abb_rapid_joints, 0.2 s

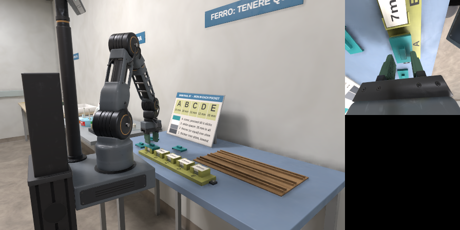R joints -38 13 133 0 33 -58, 314 199 71, 1 0 -100, -99 -11 -1, 37. Torso joints 524. Base. Camera -182 -823 395, 52 84 -17, 85 -52 -2
MoveAbsJ [-38.2,13.1,133.3,-0.2,33.3,-57.9], vmax, fine, tool0;
g_MoveTo 37.0;
Set_torso [523.6];
Set_base [0.0,0.0,0.0];

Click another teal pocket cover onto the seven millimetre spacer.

MoveAbsJ [-42.9,15.5,127.9,-0.5,36.4,-52.2], vmax, fine, tool0;
g_MoveTo 43.9;
